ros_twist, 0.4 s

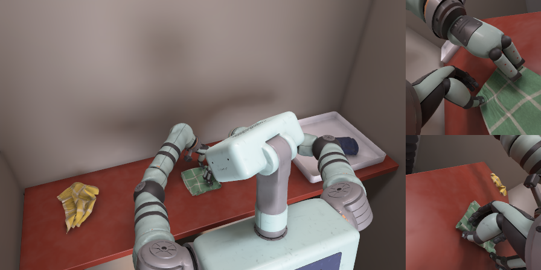R 517 -67 22, 0 0 -100, 2 100 0, 23, tips 13 22 105, 17 57 105, 3 57 105. L 597 -66 29, 0 0 -100, 2 100 0, 23, tips 13 -22 104, 18 -57 105, 4 -57 105. Base. Camera -274 274 947, 73 -27 -63, -35 -94 -1

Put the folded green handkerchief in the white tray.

right_twist: {linear: {x: 0.002, y: 0.000, z: 0.036}, angular: {x: 0.01, y: 0.01, z: -0.48}}
right_gripper: {position: 0.032}
right_thumb: {thumb_x: 0.000, thumb_y: -0.019, thumb_z: 0.001}
right_index: {index_x: 0.000, index_y: 0.017, index_z: 0.000}
right_middle: {middle_x: 0.001, middle_y: 0.016, middle_z: -0.001}
left_twist: {linear: {x: -0.013, y: 0.041, z: 0.083}, angular: {x: 0.01, y: 0.00, z: 0.25}}
left_gripper: {position: 0.023}
left_thumb: {thumb_x: 0.000, thumb_y: 0.000, thumb_z: 0.000}
left_index: {index_x: 0.000, index_y: 0.000, index_z: 0.000}
left_middle: {middle_x: 0.000, middle_y: 0.000, middle_z: 0.000}
cmd_vel: {linear: {x: 0.000, y: 0.000}, angular: {z: 0.000}}
